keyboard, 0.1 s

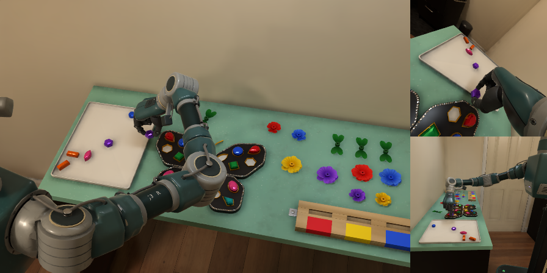R -212 1130 991, -4 100 2, -98 -4 19, 11, tips 15 29 124, 16 64 125, 7 45 63, -10 42 56, -22 42 51. Base. Camera 1967, -3 76 65, 100 4 0

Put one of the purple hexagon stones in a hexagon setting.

> d13 f2 s9 q3 x11
